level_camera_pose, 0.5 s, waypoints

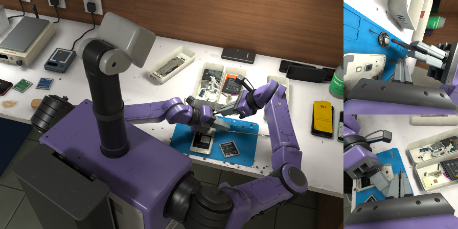R 188 1103 992, -65 71 28, 39 0 92, 7. L 191 1133 947, 88 47 7, 47 -88 -5, 0. Base. Camera 1165, 0 75 66, 100 0 0
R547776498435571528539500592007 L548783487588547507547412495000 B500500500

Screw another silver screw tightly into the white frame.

R547775498435571528539499592000
